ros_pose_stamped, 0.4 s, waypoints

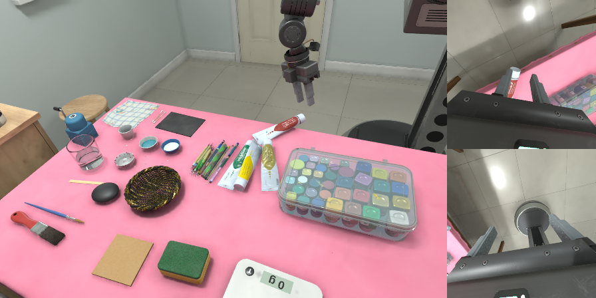R 451 69 312, 0 0 -100, 0 -100 0, 110. L 374 572 84, -26 5 -96, -78 58 24, 38. Camera 238 1338 581, 38 -64 -66, -90 -42 -11
right_pose: {position: {x: 0.4515, y: 0.0688, z: 0.3122}, orientation: {x: -1.000, y: 0.000, z: 0.000, w: 0.000}}
right_gripper: {position: 0.1100}
left_pose: {position: {x: 0.3742, y: 0.5723, z: 0.0840}, orientation: {x: 0.450, y: -0.883, z: -0.083, w: 0.105}}
left_gripper: {position: 0.0377}

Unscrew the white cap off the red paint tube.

right_pose: {position: {x: 0.4516, y: 0.0696, z: 0.3120}, orientation: {x: -1.000, y: 0.000, z: 0.000, w: 0.000}}
left_pose: {position: {x: 0.3927, y: 0.5790, z: 0.0637}, orientation: {x: 0.426, y: -0.847, z: 0.039, w: 0.315}}
